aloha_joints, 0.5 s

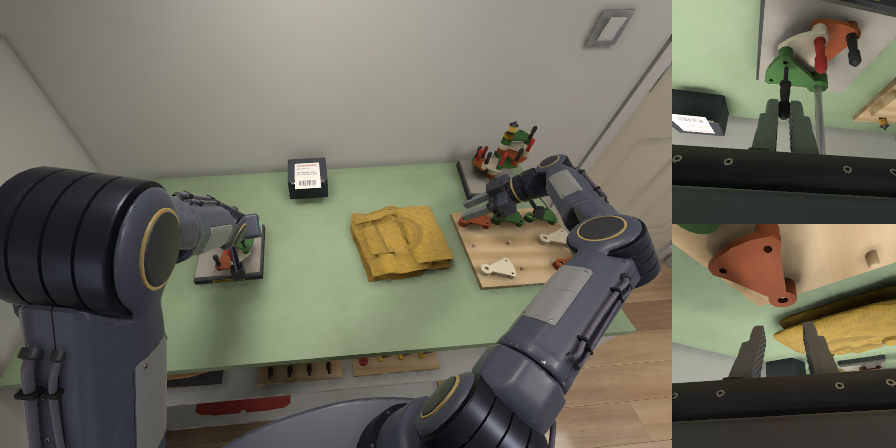R joints 59 62 37 40 -6 77 -101, 546 -538 69, 36 55 -75, -83 55 0, 36. L joints -48 47 -39 104 -21 8 37, 571 67 139, 59 -1 -81, 5 100 2, 10. Torso joints 498. Base. Head -15 49. Camera 48 -23 728, 63 -17 -76, -27 -96 0
[-0.844, 0.829, -0.673, 1.814, -0.359, 0.141, 0.647, 0.10, 1.031, 1.083, 0.639, 0.695, -0.107, 1.348, -1.766, 0.33, 0.498, 0.000, 0.000, 0.000, -0.269, 0.859]

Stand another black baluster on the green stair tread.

[-0.855, 0.865, -0.691, 1.817, -0.354, 0.114, 0.660, 0.01, 1.031, 1.083, 0.639, 0.695, -0.107, 1.348, -1.766, 0.33, 0.498, 0.000, 0.000, 0.000, -0.269, 0.859]
